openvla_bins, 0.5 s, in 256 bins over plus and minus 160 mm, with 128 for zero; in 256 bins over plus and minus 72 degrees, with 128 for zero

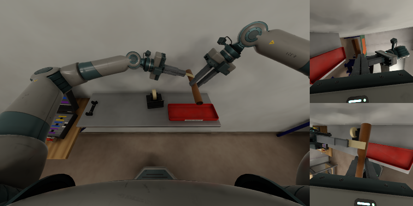R 204 -96 532, -50 54 68, 87 31 39, 27. L 147 -156 545, 96 17 21, 27 -60 -76, 2. Base. Head 0 52. Camera 1508, 0 -62 -79

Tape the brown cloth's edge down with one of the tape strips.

129 128 128 128 101 149 0 132 140 144 128 141 117 1 128 128 128 128 128
